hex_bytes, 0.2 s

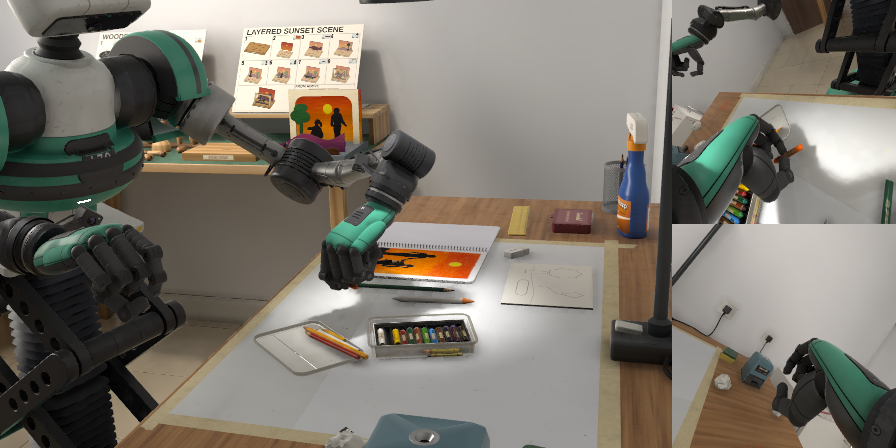R -207 314 813, 62 68 -38, 58 -73 -37, 5, tips 18 32 106, 18 62 108, 7 43 74, -10 40 66, -22 39 60. L 0 444 1173, 0 100 1, 84 -1 54, 0, tips 18 -37 105, 19 -53 108, 7 -44 63, -10 -42 57, -22 -41 52. Base. Camera 484, -1 28 96, 100 5 0

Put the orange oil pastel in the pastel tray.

800800800800800800F108008008008008008008008008008008008008008008007837F17107E77EC548FFF800800800800800800800800800800800800800800800800800800
